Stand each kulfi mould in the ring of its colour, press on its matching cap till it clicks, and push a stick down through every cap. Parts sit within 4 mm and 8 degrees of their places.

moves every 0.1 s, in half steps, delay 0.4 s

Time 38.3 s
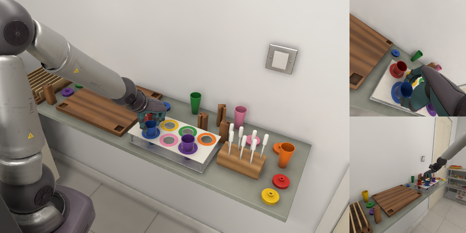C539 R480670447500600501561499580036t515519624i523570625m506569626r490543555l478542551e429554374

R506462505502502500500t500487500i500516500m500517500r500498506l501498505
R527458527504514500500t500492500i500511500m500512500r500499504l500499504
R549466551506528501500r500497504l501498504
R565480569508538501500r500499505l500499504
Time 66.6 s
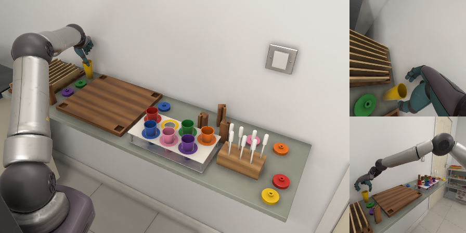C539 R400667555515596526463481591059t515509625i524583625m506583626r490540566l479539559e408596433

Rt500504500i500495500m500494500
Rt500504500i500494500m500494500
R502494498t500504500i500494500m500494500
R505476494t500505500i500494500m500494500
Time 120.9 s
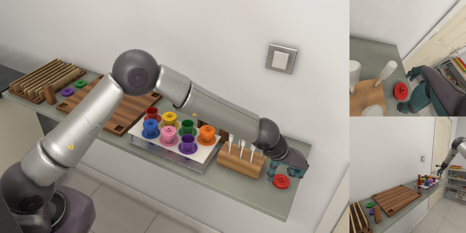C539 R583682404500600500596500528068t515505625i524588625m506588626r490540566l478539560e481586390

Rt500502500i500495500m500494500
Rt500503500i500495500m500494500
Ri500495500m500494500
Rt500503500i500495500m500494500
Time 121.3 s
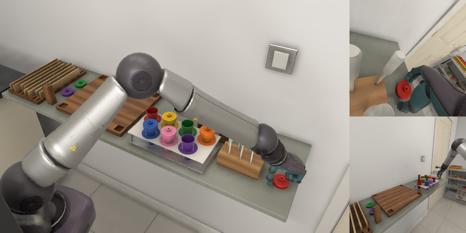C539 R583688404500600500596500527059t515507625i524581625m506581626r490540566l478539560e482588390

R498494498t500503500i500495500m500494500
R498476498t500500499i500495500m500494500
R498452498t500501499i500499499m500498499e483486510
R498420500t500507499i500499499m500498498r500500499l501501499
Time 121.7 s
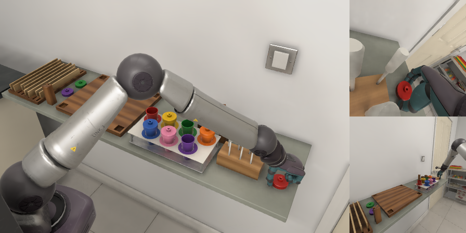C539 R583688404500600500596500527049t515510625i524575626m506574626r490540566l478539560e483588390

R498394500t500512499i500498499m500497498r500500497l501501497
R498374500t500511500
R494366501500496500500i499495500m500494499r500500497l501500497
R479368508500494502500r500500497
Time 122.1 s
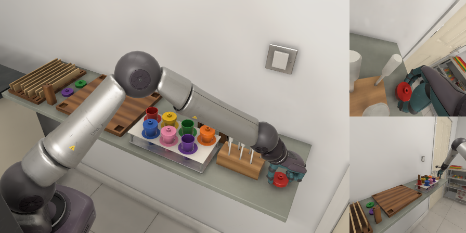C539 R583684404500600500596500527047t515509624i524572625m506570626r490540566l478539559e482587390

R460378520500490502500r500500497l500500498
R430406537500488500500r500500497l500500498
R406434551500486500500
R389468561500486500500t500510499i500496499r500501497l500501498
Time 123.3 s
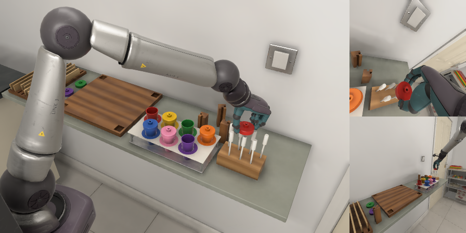C539 R552649423500600500590500543044t515511624i524572625m506570626r490541557l478541552e450564390

R381506568500482500500
R381506568500482502500
R383506567502482502500
R381508566502482502500
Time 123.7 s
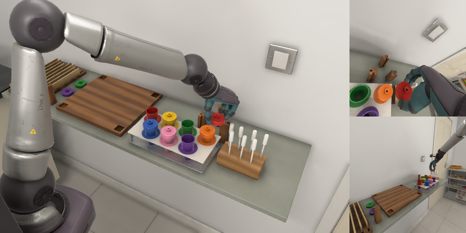C539 R534650433500600500586500552044t515512624i524572625m506570626r490542556l478542551e438559388

R383506567500484500500
R381506568500484500500
R383508569500486500500
R387514565500488500500
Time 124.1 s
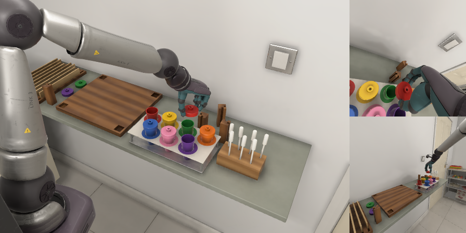C539 R515651445500600500580500561044t515512624i524572625m506570626r490542556l478542551e429557385

R398522558500490500500
R424534541500492502500
R455540524
R479532510
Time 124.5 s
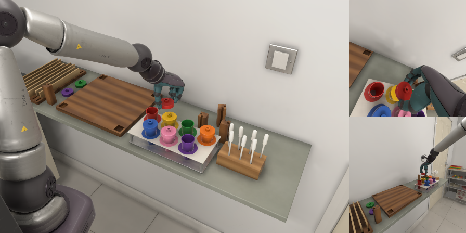C539 R492653458500600500573500568044t515512624i524572625m506570626r490542556l478542551e421556384

R494518501
R498506498t501509499r500501499
hold
hold
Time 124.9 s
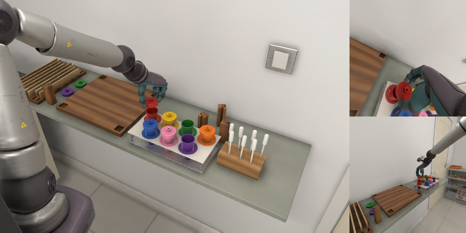C539 R480658465500600500570501571044t515512624i524572625m506570626r490542556l478542551e416557387

hold
hold
hold
R502500496
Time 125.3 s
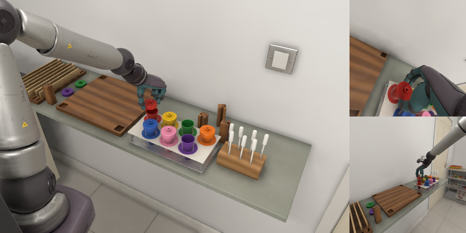C539 R480660465499600500570501571044t516511624i524571625m506570626r490543556l478542551e416557389

hold
hold
R502498498
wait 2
R506510499504500496500
R508522499509500495500
R508532499509500495500
R506532499506500497500
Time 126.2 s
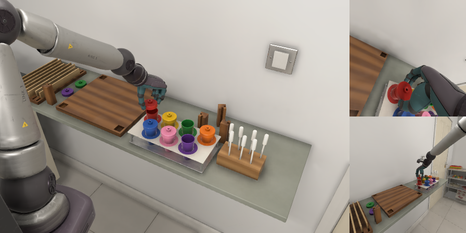C539 R480660465499600500570501571044t516511624i524571625m506570626r490543555l478542551e416557389

R504528498
R500524498
R500516498
hold
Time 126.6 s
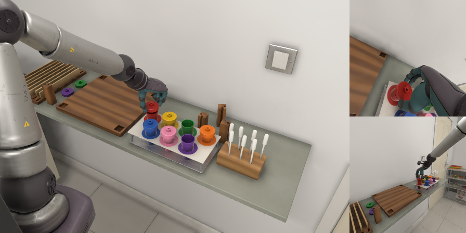C539 R481663466502600503570497571044t516511624i524571625m506570626r490543555l478542551e417558390

hold
hold
R500488498
R500472498
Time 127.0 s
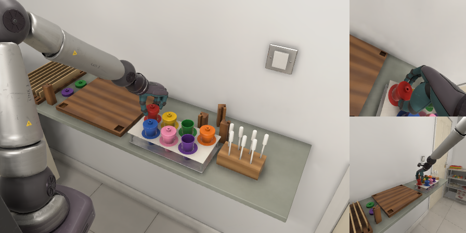C539 R482667466502600504570495571044t516511624i524571625m506570626r490543555l478542551e419559392

R500458498
R498452496
R500464496
hold
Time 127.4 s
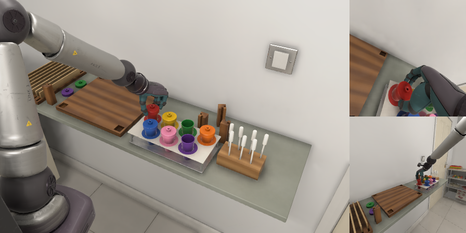C539 R482666466502600504570496571044t516511624i524571625m506570625r490543555l478542551e419559392

hold
R500496498
hold
hold
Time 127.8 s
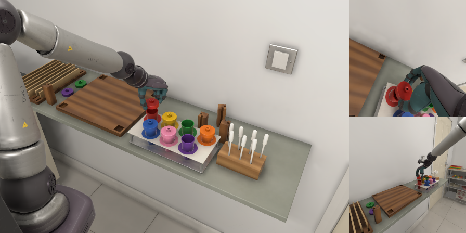C539 R481660466502600504570495571045t516511624i524571625m506570625r490543555l478542551e417557388

R500512496504500496500
R499526494509500493500
R499538494509500493500
R498538496507500495500
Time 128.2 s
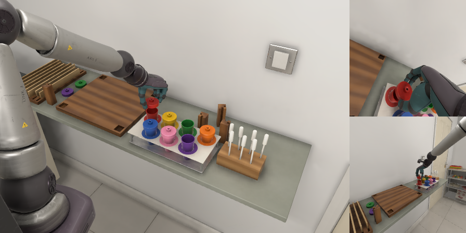C539 R481659466502600504570495571045t516511624i524571625m506570625r490543555l478542551e416557388

R500534496
R500528496
R500516496502500500500
R500508498
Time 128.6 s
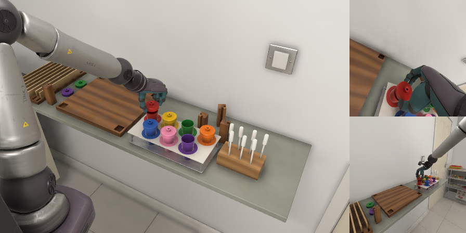C539 R481663466505600508570491571045t516511624i524571625m506570625r490543555l478542551e416557389

hold
hold
hold
R500498498t500508500m500497499
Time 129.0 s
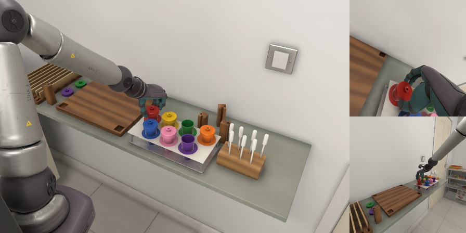C539 R481668465506599509570489571045t516511624i524571625m506570625r490543555l478542551e418558392

R500496498t500503500i500499500m500499500
Rt500499500i500501500m500501500
R500494498t500497500i500503500m500503500
R500482498t500495500i500505500m500505500
R504468500t500489500i500516500m500518500r500498504l501498503
R515452514500500496500t500494500i500514500r500499503l500499503
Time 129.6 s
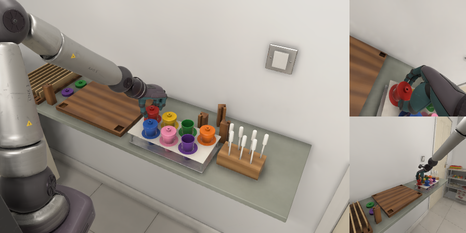C539 R481668466506599509570489571046t516510624i524572625m506570626r490543555l478542551e419558392

R527448529503500494500t499500500m500511499r500498507l500499504
R531462535t500504500r500499504l500499502
R529482531500500496500l501497504
R518500518r500500502l501498503
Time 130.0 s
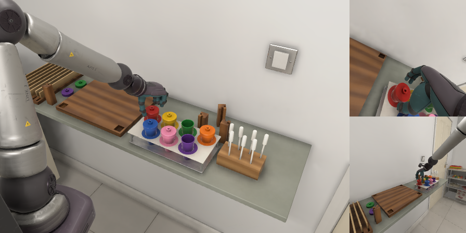C539 R482665466506599509570489571065t515502624i524583626m506582626r490542558l478541552e418558390

R509510507500500498500r500500502
R502518500r500500502l500500502
R500524498r500500502
R500528498r500500502l500501501
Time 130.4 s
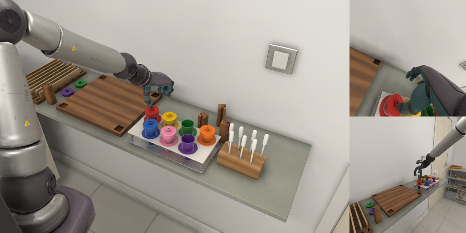C539 R486659471509599510569487571069t515505624i524588625m506589625r490540562l479539557e417558392

R500534496
R500534496
R498530496t500502501
R500506496t499502501
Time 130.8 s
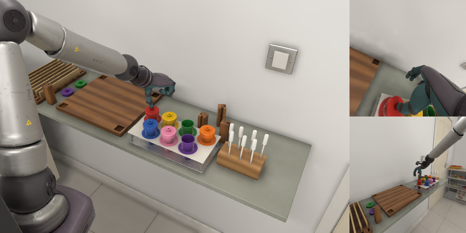C539 R487661472509599510569486571069t515504624i524588625m506589625r490540565l479538559e418559394

R500482496
R500478498
R500478498
hold
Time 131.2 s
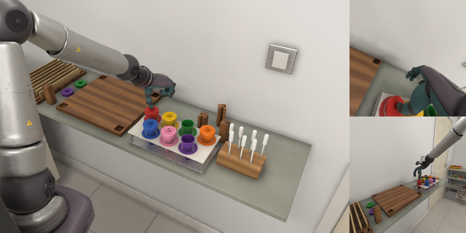C539 R487662472508599509570488571069t516505624i524588625m506589625r490540566l479539559e420559395

Rt500499500
hold
hold
R491486505
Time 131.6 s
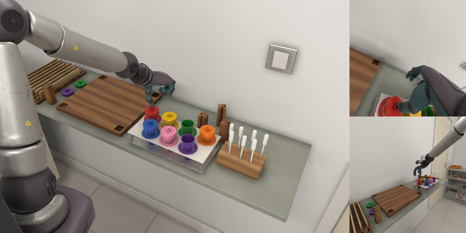C539 R487659472509599509569487571067t515506625i524588625m506589625r490540566l479539559e418559393

R476478516500498500500
R448484535500494500500
R424502553498490500500
R405518567498486502500
R396526574496482502500
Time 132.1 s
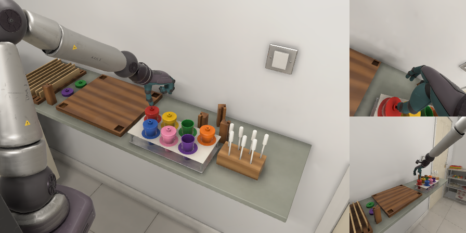C539 R486658472509599510569486571068t515505625i524588625m506589625r490540566l479539559e417559393

R394526576496480502500
R394526576496478502500e462528536
R392526578496476502500e468528537
R392526578496474504500e474530538
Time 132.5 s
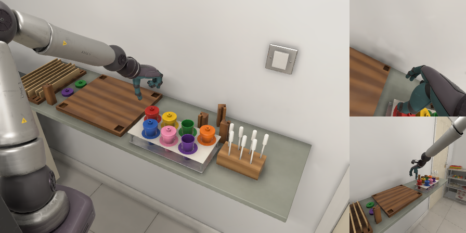C539 R474658482509599509565487575068t515505625i524588625m506589625r490540566l479539559e410560395

R394526578496474504500e480530538
R394526576496474504500e484530541
R394526576498474504500e486532543
R394528576496472504500
